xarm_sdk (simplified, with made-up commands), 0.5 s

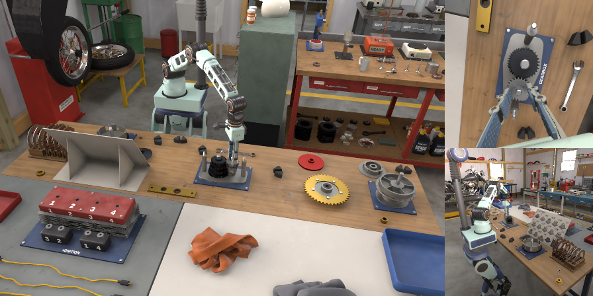R 511 414 128, 0 -1 -100, -90 -44 0, 39. Base. Camera 1823 559 1111, -81 -12 -58, -17 99 3
arm.set_servo_cartesian([511.4, 414.3, 127.8, 179.8, -0.4, -64.1])
arm.set_gripper_position(243)
base.move(0.0, 0.0, 0.0)

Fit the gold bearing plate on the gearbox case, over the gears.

arm.set_servo_cartesian([529.9, 384.5, 179.3, 179.4, -0.6, -67.2])
arm.set_gripper_position(368)
base.move(0.0, 0.2, 0.0)
